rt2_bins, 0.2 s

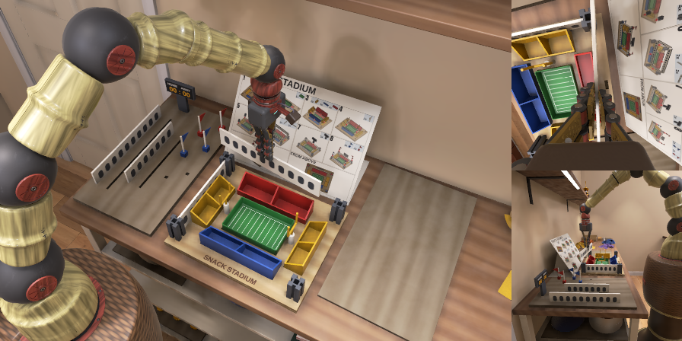R 629 -162 190, -1 -2 -100, 99 -11 -1, 5. Base. Camera -91 -569 1085, 55 34 -76, 51 -86 -1

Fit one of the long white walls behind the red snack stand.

0 131 107 121 127 128 145 255 128 128 128
